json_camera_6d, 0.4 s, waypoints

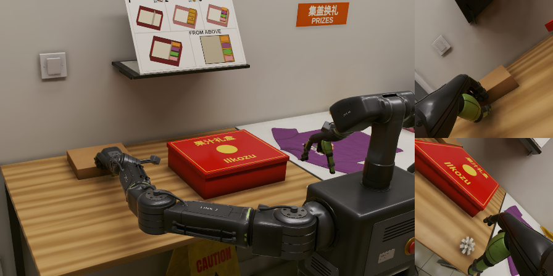R 355 82 1530, -3 93 37, -57 -32 76, 96, tips 15 -12 123, 24 106 124, 6 106 125, -10 40 67, -21 38 62. L -317 106 1584, -30 56 77, 37 81 -45, 13, tips 15 -33 124, 21 -61 125, 4 -61 125, -12 -62 121, -28 -63 109. Base. Camera 731, 4 -93 -37
{"right": {"position": [0.355, 0.082, 1.530], "rotation": [-0.820, 0.192, -0.539, -0.571, -0.319, 0.756], "gripper": 0.096, "thumb": [0.015, -0.012, 0.123], "index": [0.024, 0.106, 0.124], "middle": [0.006, 0.106, 0.125], "ring": [-0.010, 0.040, 0.067], "little": [-0.021, 0.038, 0.062]}, "left": {"position": [-0.317, 0.106, 1.584], "rotation": [0.878, -0.150, 0.455, 0.372, 0.811, -0.451], "gripper": 0.013, "thumb": [0.015, -0.033, 0.124], "index": [0.021, -0.061, 0.125], "middle": [0.004, -0.061, 0.125], "ring": [-0.012, -0.062, 0.121], "little": [-0.028, -0.063, 0.109]}, "base": [0.000, 0.000, 0.000]}

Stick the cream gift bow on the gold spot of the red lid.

{"right": {"position": [0.355, 0.098, 1.533], "rotation": [-0.850, 0.168, -0.500, -0.526, -0.332, 0.783], "gripper": 0.089, "thumb": [0.015, -0.006, 0.124], "index": [0.024, 0.099, 0.125], "middle": [0.006, 0.099, 0.125], "ring": [-0.010, 0.040, 0.066], "little": [-0.021, 0.039, 0.060]}, "left": {"position": [-0.305, 0.110, 1.562], "rotation": [0.878, -0.151, 0.455, 0.373, 0.811, -0.451], "gripper": 0.014, "thumb": [0.015, -0.032, 0.124], "index": [0.021, -0.061, 0.125], "middle": [0.004, -0.061, 0.125], "ring": [-0.012, -0.062, 0.121], "little": [-0.028, -0.063, 0.109]}, "base": [0.000, 0.000, 0.000]}
